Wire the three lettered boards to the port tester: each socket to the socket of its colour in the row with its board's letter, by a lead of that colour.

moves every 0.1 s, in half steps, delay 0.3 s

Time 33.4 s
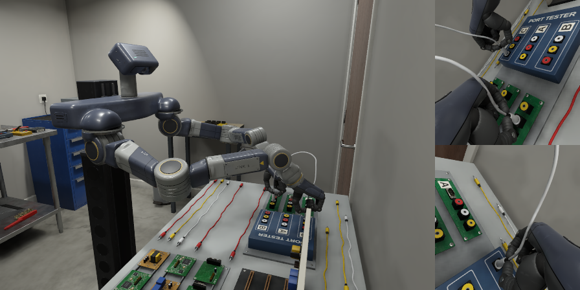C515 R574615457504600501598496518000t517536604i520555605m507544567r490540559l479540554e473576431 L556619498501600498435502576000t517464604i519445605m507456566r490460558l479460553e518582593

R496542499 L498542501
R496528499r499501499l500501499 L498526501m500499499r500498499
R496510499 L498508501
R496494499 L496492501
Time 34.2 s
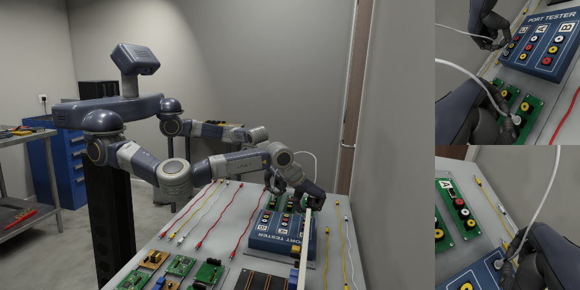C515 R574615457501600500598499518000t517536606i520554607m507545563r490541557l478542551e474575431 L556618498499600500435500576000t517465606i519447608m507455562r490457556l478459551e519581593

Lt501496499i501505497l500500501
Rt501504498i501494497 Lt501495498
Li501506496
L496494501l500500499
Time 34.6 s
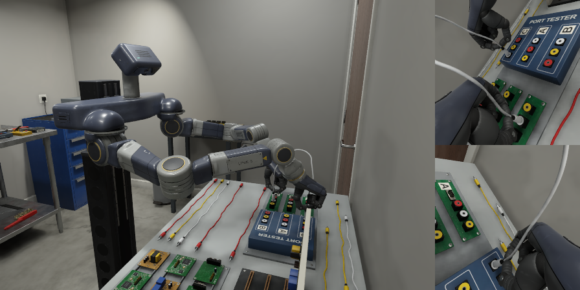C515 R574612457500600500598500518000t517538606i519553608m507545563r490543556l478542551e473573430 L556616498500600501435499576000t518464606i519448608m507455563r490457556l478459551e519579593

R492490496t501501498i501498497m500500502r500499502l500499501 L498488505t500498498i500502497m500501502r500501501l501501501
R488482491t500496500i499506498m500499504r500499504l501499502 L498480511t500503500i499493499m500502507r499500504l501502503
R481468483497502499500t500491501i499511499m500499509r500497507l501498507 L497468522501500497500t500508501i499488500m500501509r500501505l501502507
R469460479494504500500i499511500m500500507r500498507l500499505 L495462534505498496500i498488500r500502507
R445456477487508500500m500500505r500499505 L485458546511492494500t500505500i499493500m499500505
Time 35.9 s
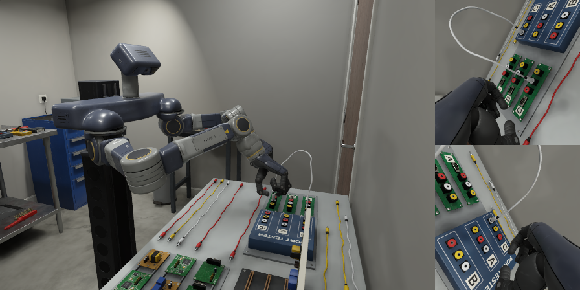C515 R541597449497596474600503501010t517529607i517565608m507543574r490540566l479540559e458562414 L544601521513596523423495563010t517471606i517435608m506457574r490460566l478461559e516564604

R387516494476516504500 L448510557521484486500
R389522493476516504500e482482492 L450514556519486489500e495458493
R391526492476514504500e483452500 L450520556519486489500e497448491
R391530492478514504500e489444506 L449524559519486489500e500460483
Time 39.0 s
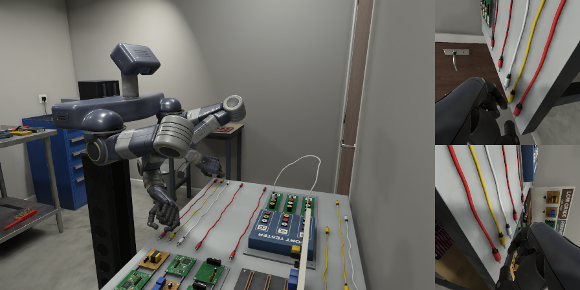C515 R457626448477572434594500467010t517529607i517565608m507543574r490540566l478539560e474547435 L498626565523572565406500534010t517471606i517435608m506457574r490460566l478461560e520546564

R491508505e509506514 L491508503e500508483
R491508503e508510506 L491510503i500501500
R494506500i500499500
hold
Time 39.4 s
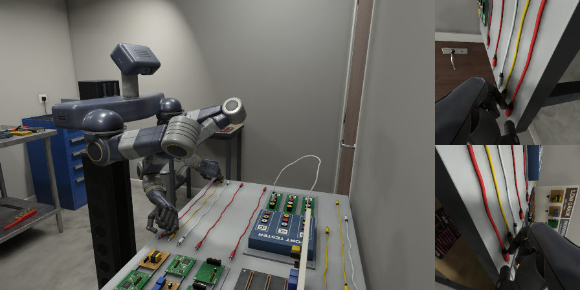C515 R456630449477572435594500466010t517529607i517565608m507543574r490540566l478539560e478548440 L497630565524572565406500533010t517471606i517435608m506457574r490460566l478461560e519548557

hold
hold
R498502501t500504500i500496500 L498502501t500496500i500504500
R498504501t500505500i501495500 L498504501t500495500i501505500
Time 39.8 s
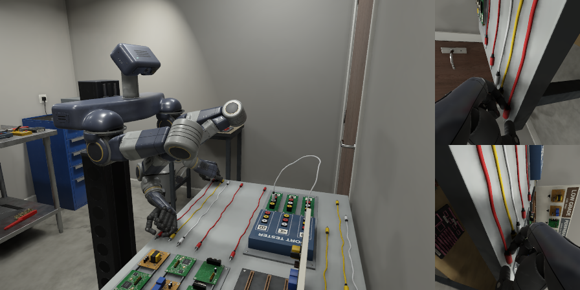C515 R455631449477572434594500466010t517529607i518565608m507543574r490540566l478539560e479550441 L497631566523572565406500533010t517471606i517435608m506457574r490460566l478461560e520550556

Rt500500499 Lt500501500
Ri500495500 Lt500501500i500505500
Rt500499499 Li500505500
Ri500496501
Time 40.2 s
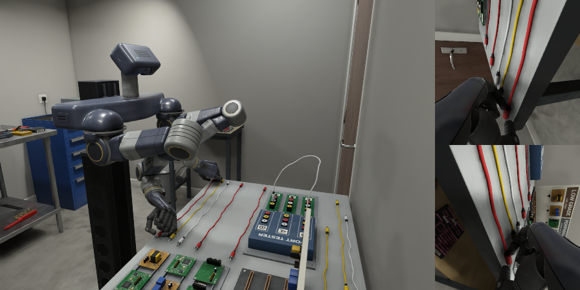C515 R455631449477572434594500466008t517530607i518563607m507543574r490540566l478539560e479551441 L497631566524572565406501533008t517470607i518437608m506457574r490460566l478461560e520550556

Ri500496501 Li500505500
Ri500495501
R496504501503500501500 Li500505500
Ri501495500
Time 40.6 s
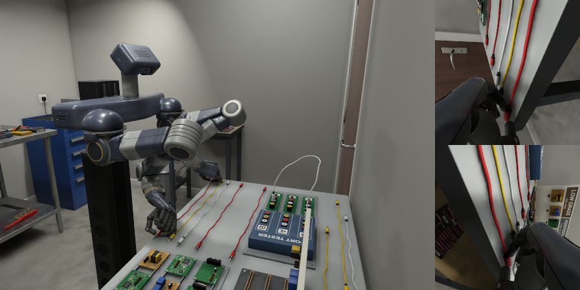C515 R455631449477572434594499466008t517529607i518560607m507543574r490540566l478539560e479550441 L497631566524572565406501533008t517471607i518439608m506457574r490460566l478461560e520549556

Ri501495500 Li500505500
Ri501495500
Rt501506498i501496498r500500499 Li500505500
Rt502517493i503487491m500500498r500500497l501501498
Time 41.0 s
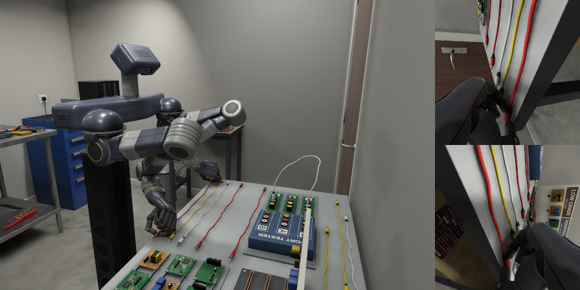C515 R455631449477572435594500466006t517529606i519556608m507543574r490540566l478539560e478550441 L497631566524572565406501533007t517471607i518442608m506457574r490460566l478461560e520549556

Rt503526486i505479483m500500497 Li500504500
Rt504527483i506476480m500500497r500500497l501501497 Lt500498499i500501500
Rt504528481i506474478m500500497r500500497 Lt501487494i502510494m500499498r500500498l500500499
Rm500500497r500500497l500500498 Lt503477487i504519486m500500497r500500497l501500497
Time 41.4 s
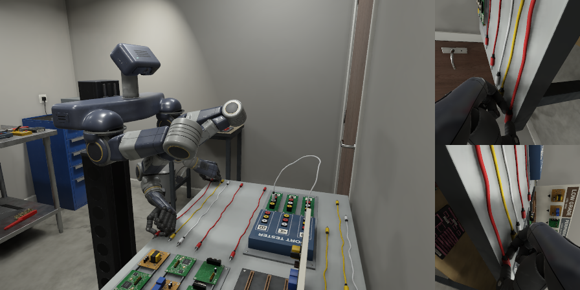C515 R455631449477572435594500466002t517532606i519554607m507543573r490540565l478539559e478550440 L497631566524572565406501533005t517471607i519445607m506457574r490460566l478461560e520549556

Rt504527480m500500497r500500497l500500498 L497504499t504472482i505522482m500500497r500500497
Lm500500497r500500497l501499497
Ri506473477m500500497r500501497l500501498 Lt504472480i505525481m500500497r500500497
Li506525480m500500497r500500497l500500498
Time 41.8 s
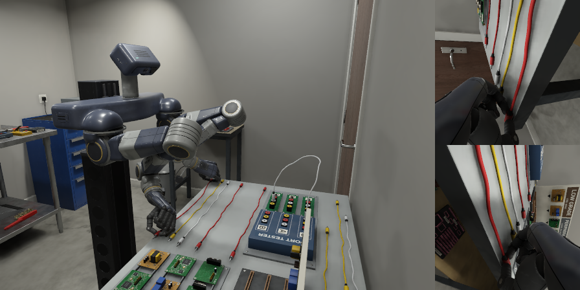C515 R455631449477572435594500466001t517534607i519555608m507544569r490540562l479540556e478550441 L496631566523572565406501533002t518468607i520446606m506456572r490460564l479461558e520550556

Rm500500497r500501498l500501498 Lt504473479i506525479m500500497r500500497l500500498
Rr500501498l502497501
Lm500500497r500499497l500499498
hold
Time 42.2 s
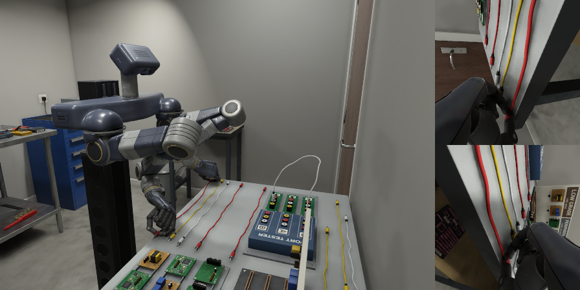C515 R455631449477572435594500466001t517534607i519555608m507544566r490541558l478541553e478550440 L496631566523572565406500533001t517467608i519445608m506457569r490460561l479460555e520550556

Lt504473478m500500497l500499498
Lm500499498r499499499
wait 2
Lr500499499l500499499
hold
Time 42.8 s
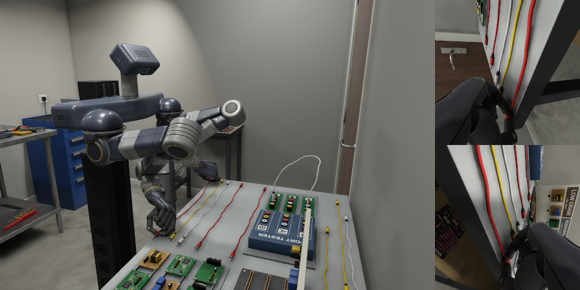C515 R455631449477572435594500466000t517534607i519555608m507544564r490542557l480538554e478550440 L496631566523572565406500533001t517467608i519445608m506456563r490458557l478459551e520550556

hold
Ll502503503
Lr500499500
Ll502503503
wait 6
R501506497 L506506500 B499500500
R507506495 L512506498 B496500500
R515506495 L517506494 B493500500
R521506493 L523506494 B490500500
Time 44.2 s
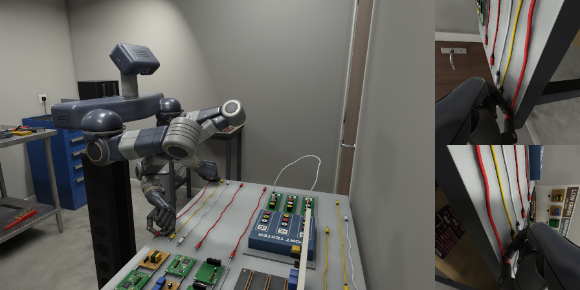C515 R455631449477572435594500466000t517534607i519555608m507544564r490542557l480538554e478550440 L496631566523572565406500533001t517467608i519445608m506456563r490457556l480462554e520550556

R522506490 L525506493 B489500500
R520506491 L523506494 B489500500
R514506493 L517506494 B492500500
R508506497 L509506497 B496500500
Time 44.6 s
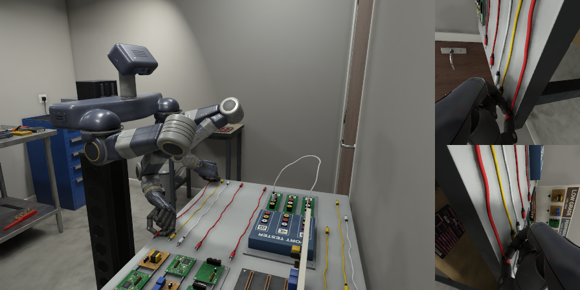C515 R455631449477572435594500466000t517534607i519555608m507544564r490542557l480538554e474547440 L496631566523572565406500533001t517467608i519445608m506456563r490457556l480462554e517547559

hold
hold
R500500500 L500500500
Le508524523
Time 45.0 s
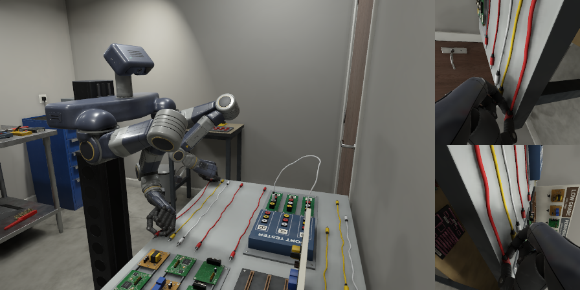C515 R455631449477572435594500466000t517534607i519555608m507544564r490542557l480538554e469544439 L496631566523572565406500533001t517466608i519445608m506456563r490457556l480462554e513544563

Le516546545
Le517554553
Le512554551
Re497514491
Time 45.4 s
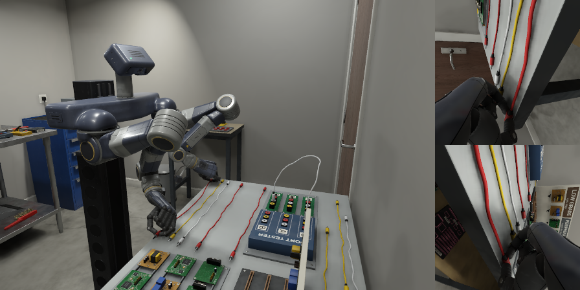C515 R455631449477573435594500466000t517534608i519555609m507544564r490542557l480538554e469544439 L496631566523572565406500533001t517466608i519445608m506456563r490457556l480462554e514545565

Re491528474
Re487534464
R500494500e485524469 L501494497
R503488503502502499500e482506474 L504486494498498501500e496476506
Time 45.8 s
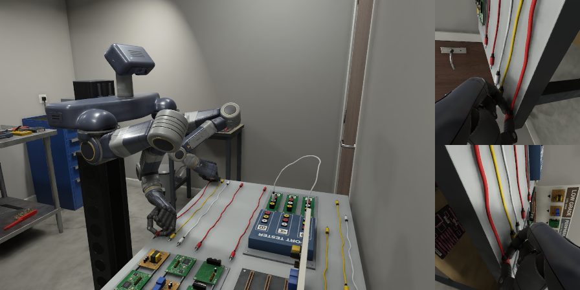C515 R455631449477572435594500466000t517534608i519555609m507544564r490542557l480538554e469545438 L496631566523572565406500533001t517466608i519445608m506456563r490457556l480462554e517555574

R507480502506508500500e474482473 L508480493495492504500e491454516
R509476501509512501500e466468470 L506476494494488506500e489446529
R513472500513518500500e450458462 L508470493490482508500e485446552
R516468498519524500500 L513468493485476512500e476450576
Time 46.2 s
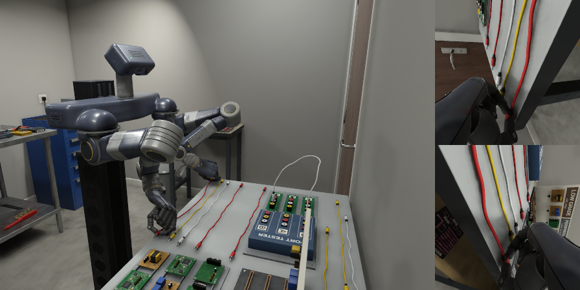C515 R456629449476573436594501465000t517534608i519555609m507544564r490542557l480538554e464548430 L497629565522573565405500532001t518466608i519445608m506456563r490457556l480462554e516550576

R518466496523528500500e422476441 L516466492482472515500e473474597
R518468496523530500500e421516433 L518468491483470517500e479512601
R523468494523530500500e425542438 L520468491482470515500e483540595
R529466492525530499500e434550447 L524466489479470514500e481552583
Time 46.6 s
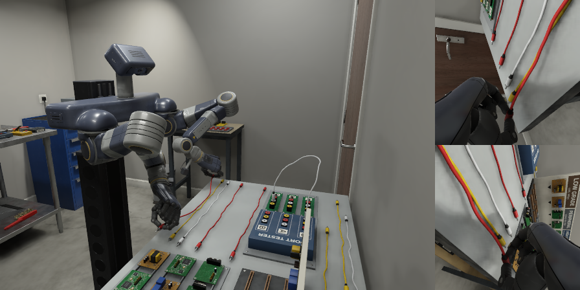C515 R459624450468579447588505454000t517534608i519555609m507544564r490542557l480538554e455541423 L498624563509578561402495520001t518466608i519445608m506456563r490457556l480462554e513541585

R542460492528526496500e444544461 L530460483475474513500e478546569
R558454490529522492500e454532472 L538452476472478512500e480532552
R574448486529516485500 L544448469470484506500
R584444487527510480500 L550446461467490503500
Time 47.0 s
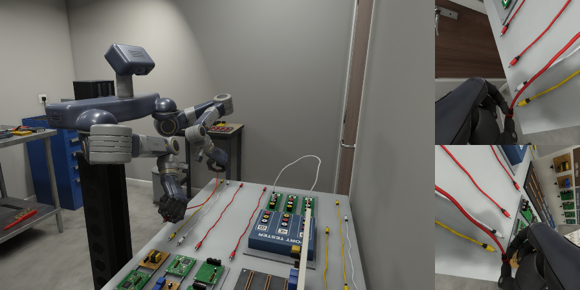C515 R465615449458587475574517435000t517534608i519555609m507544564r490542557l480538554e436549408 L503616560484587546401484497001t518466608i519445608m506456563r490457556l480462554e507550610

R591446489524504477500 L552446456468496499500
R594448490521500476500e503504501 L550448457468502494500
R596454489520496474500e504508501 L550454457468504492500
R598458488522492473500e509516501 L552460456466506493500
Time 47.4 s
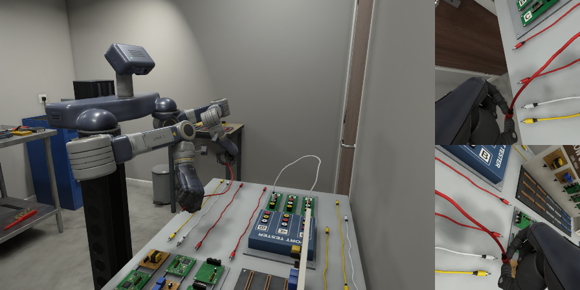C515 R480606447465594496569523432000t517534608i519555609m507544564r490542557l480538554e431552406 L512606553476593526403477491001t518466608i519445608m506456563r490457556l480462554e504552615

R602466487524490472500e511524500 L554468455464510494500
R603474485523488470500e520542503 L554476455464512494500
R601484485524486472500e525558504 L555486457464514494500
R600490483524486472500e526554508 L555494459464514496500e501564502
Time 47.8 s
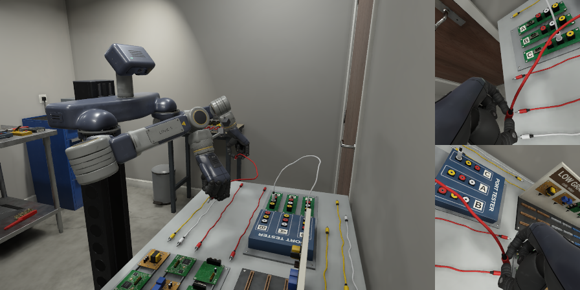C515 R502595445482598512575521437000t517534608i519555609m507544564r490542557l480538554e431554406 L524596542480598503402480499001t518466608i519445608m506456563r490457556l480462554e503555617

R598498484524484472500e527548511 L552502460464516496500
R595504485525484474500e529554515 L550508461464518496500
R593506488525482474500e535552521 L550510461464516496500
R593510488527482474500e539548526 L548514462465516498500
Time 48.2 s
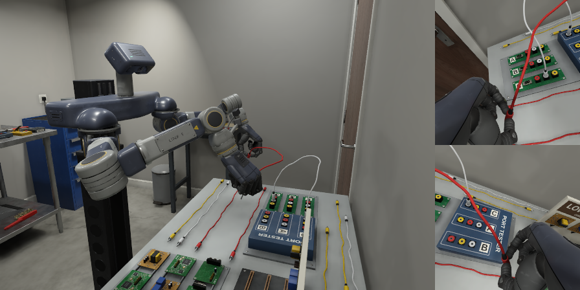C515 R525591442500596529584516449000t517534608i519555609m507544564r490542557l480538554e436563406 L536592531482596479402484513001t518466608i519445608m506456563r490457556l480462554e503565619

R591516493527484474500e546546533 L545520459463516498500
R589522500527486475500e553540541 L543526453463514498500
R580538516531490478500 L533540444463510503500
R567556533532494482500 L520556438464506506500
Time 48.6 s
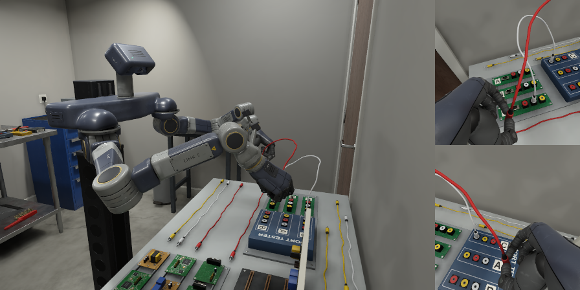C515 R547592439511587548592508463000t517534608i519555609m507544564r490542557l480538554e443574411 L548594522479588457405492529001t518466608i519445608m506456563r490457556l480462554e502580617

R547568536523498487500 L511566447475502507500
R528570526511500494500 L506568464489500504500
R514556514 L502556482496500501500
R505538507 L500538494e493518492
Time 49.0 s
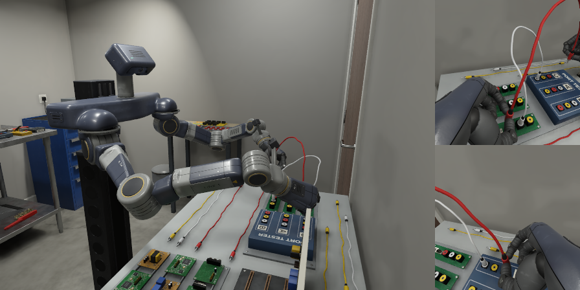C515 R565599442519572567596501472000t517534608i519555609m507544564r490542557l480538554e454584420 L556602509473572437408499538001t518466608i519445608m506456563r490457556l480462554e501596610

R499520503 L498520501e497506499
R498506501 L498506501
hold
hold
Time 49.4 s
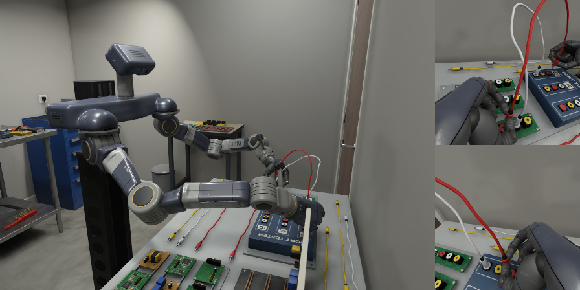C515 R569611445521568570596500472000t517534608i519555609m507544564r490542557l480538554e456590425 L557615504471568433408500539001t518466608i519445608m506456563r490457556l480462554e498604606

hold
hold
hold
R496496501 L496496501
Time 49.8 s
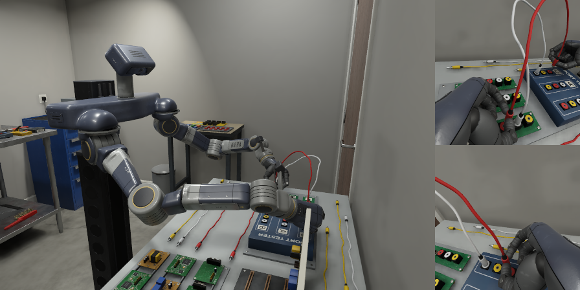C515 R570612445521568570596500472000t517534608i519555609m507544564r490542557l480538554e456591426 L557616504471568433408500539001t518466608i519445608m506456563r490457556l480462554e498604606

hold
hold
R498498501502500499500
hold
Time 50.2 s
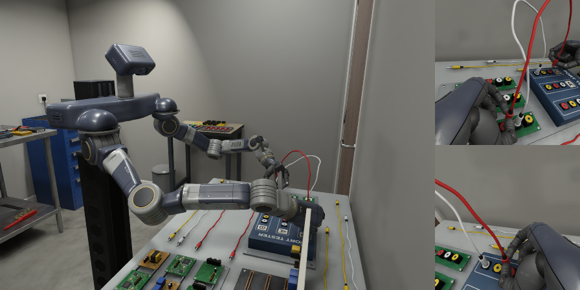C515 R569612445521568570596500472000t517534608i519555609m507544564r490542557l480538554e456591425 L557615504472568433408500539001t518466608i519445608m506456563r490457556l480462554e498604606

L500500500499500498500
R498502501499500498500 L502502499497500492500
R497506499499500496500 L502506499495500491500
R497510499 L500512500
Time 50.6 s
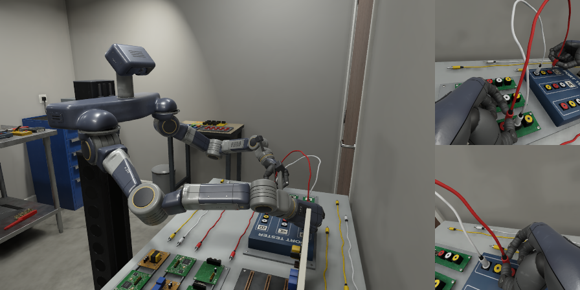C515 R570612445521567571596500472000t517534608i519555609m507544564r490542557l480538554e456591426 L557615504472568433408500539001t518466608i519445608m506456563r490457556l480462554e498604606

R498512501 L500514500
R498510501 L497514499
R498508501 L497510499
L498504501
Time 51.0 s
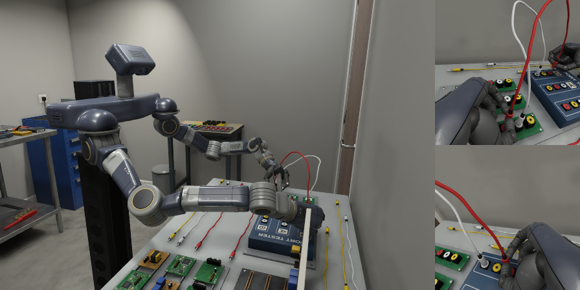C515 R570614445522568570596499472000t517534608i519555609m507544564r490542557l480538554e456592426 L558617504475568431408505539001t518466608i519445608m506456563r490457556l480462554e496606606

R496500501
hold
hold
R498506501 L498504501
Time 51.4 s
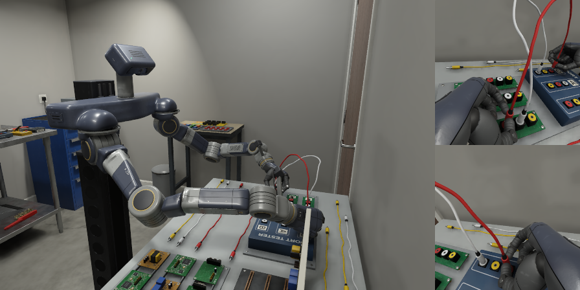C515 R570616445522567570596499472000t517534608i519555609m507544564r490542557l480538554e456593426 L558619503474568431408504539001t518466608i519445608m506456563r490457556l480462554e496608605

R498512501 L498510501
R498514501 L498514501
R498514501 L498514501
R498512501 L498512501
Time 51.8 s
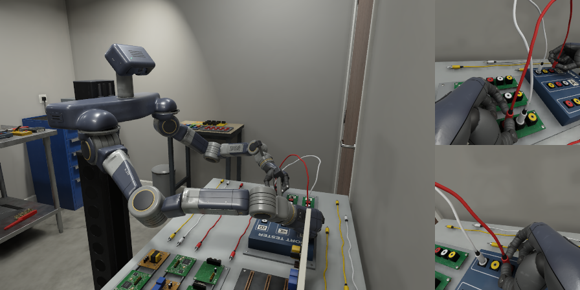C515 R570616445522567570596498472000t517534608i519555609m507544564r490542557l480538554e456593426 L558620503474568431408505539001t518466608i519445608m506456563r490457556l480462554e496608605

hold
hold
hold
hold
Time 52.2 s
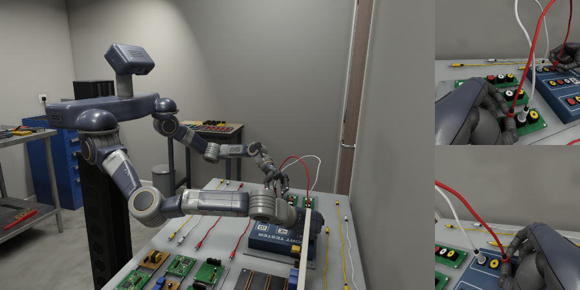C515 R570617445522567571596498472000t517534608i519555609m507544564r490542557l480538554e456594427 L558621504475568431408505538001t520466608i519445608m506456563r490457556l480462554e495609605

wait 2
R498504501t502521486i504478484l499500500 L497500499t501479485i505521485l500500501
R498498501t501508496i501491496l499500500 L498498501t500492496i502508496l500500501
Rt500499500i500501500l501500500 Lt500501500i500499500l501500500
R496498501498500501500t500498500i500502500l501500500 L498496501502500499500t500502500i499498500l501500500
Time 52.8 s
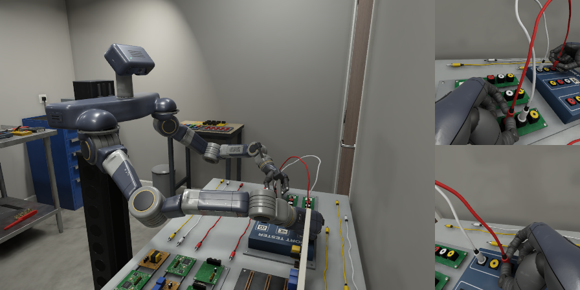C515 R570617445522567571596498472000t517534608i519555609m507544564r490542557l480538554e456594427 L558621504475568431408505538001t520466608i519445608m506456563r490457556l480462554e495609605

R496494501490496501500t500497500i500504500 L497492499509504495500t500504500i499496500
R499490503479488501500t500496500i500504500 L497490499517512488500t500504500i499495500e525466499
R499486503465480502500t500496499i499507499m500500505r500499504l500501503 L497486499529520479500t499504499i499493500m500501505r500502503l500500502
R499482503452474502500t500499499i499505499m500500506l500500503e529440503 L497482499541524473500t498501499m500500506r500501503
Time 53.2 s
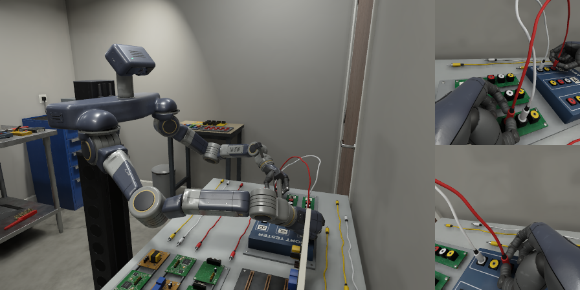C515 R570617445521569569596499472003t517532608i519557609m507544564r490542557l479538554e456593427 L558621504475569432408504539003t520468608i519444608m506456563r490457556l480462554e496608605

R498480505444472503500m500500506r500499507e532436506 L496478495547528471500t498499499m500500506r500502506l500499504
R498480505440470504500m499500505l500500502 L494478496548530468500m500500506r500501504
R498480505442470504500t500501500m499500504r500500504 L494480496548530468500i500500499m500500502r500500504l500499503
R498482505446472504500 L494482496547528471500m500500502r500500502
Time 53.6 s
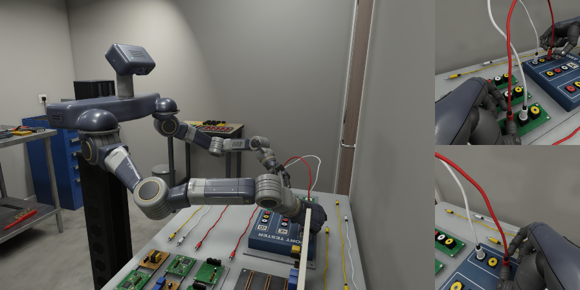C515 R570616445512584553599495486010t517529607i518563608m507543568r491541560l479538556e460585427 L558619504478584451415507552010t519472607i518437608m506456567r490458559l479462556e502599605

R498488505456478503500l500501501 L497486497536522476500t499499500m500500502r500500502e526442472
R497492503469484503500m500500501 L497490499526514482500
R496496501484492502500l500501501 L497494499514508491500m500500502r500500502
Lr500501501
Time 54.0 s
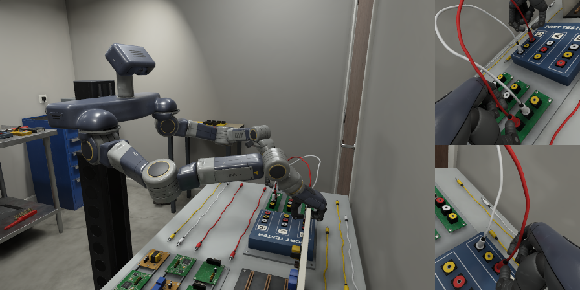C515 R569612444501599514599497510009t517530607i518564608m506543573r491540565l479538558e466574430 L558616505493599488430503571009t518471607i518436608m506456572r490459564l479461559e511583599

Rr499500501 Lr500501501
hold
hold
hold
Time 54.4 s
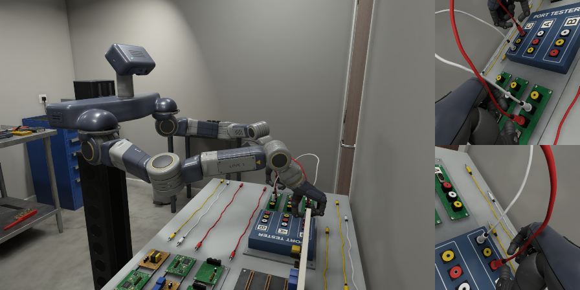C515 R569612444500600499598501517009t517530607i518564608m506543574r491540565l478539559e467572431 L558615505500600501435499576008t517470607i518436608m506457574r490459566l479461560e513577597

hold
hold
R498502501499498498500t500505500i500495500 L498504501t500495499i500505500
R498506501 L496508501497500499500
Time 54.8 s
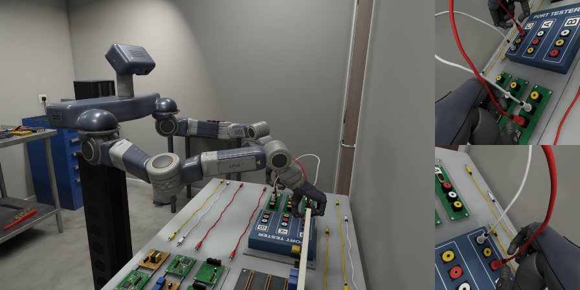C515 R569612444500600500599500517009t517530607i518564608m506543574r490540566l478539560e467572431 L558615505500600501435500576008t517470607i518436608m506457574r490460566l479461560e513578597

Ri501495500 L498506501t500496500i500505500
Ri501494500 L498502501i501505500
Ri501494500 Li500505500
Rt500502499i500494499 Lt501499500i501505500
R496502501t500502499i500495499 L496500501t501498500i501505500
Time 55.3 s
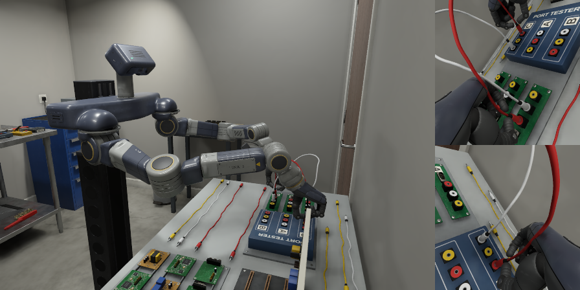C515 R569613444500600499598500518002t517534607i518560608m506543574r490540566l478539560e467573431 L558616505500600499435501576002t517465606i518440608m506457574r490460566l479461560e512579597

R494506502t500503500i500499500 L496504501t500497500i501505500
R494514502t500501499i500497498r500500499 L496514501t500500499i500501499
R496524499t501503498i501495497m500500498r500500497l501500498 L496524501t500497498i500504498m500500499r500500499l500500499
R497530499501500502500t501504497i501494497m500500497 L498530501t501495497i501506496m500500497r500500497l500500497
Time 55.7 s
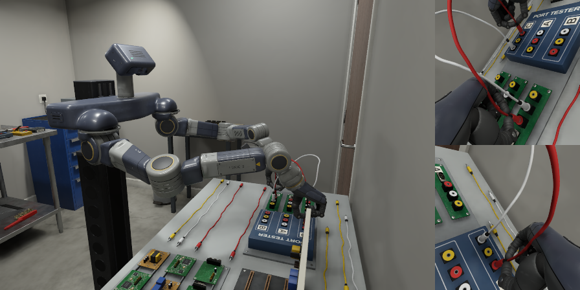C515 R569613444500600499598500518000t517536606i519554608m506543574r490540566l478539560e467573431 L558616505500600499435501576000t518464607i519446608m506457574r490460566l479461560e512579597

R497538499m500500497r500500497l501501497 L499536503i501506498l501500497
R496544499t501505499m500500497r500500497 L499540503m500500497r500500497
R496548499m500500497l501500498 L497548503m500500497r500500497l501499497
R496548499t501504500m500500497r500500497l500500498
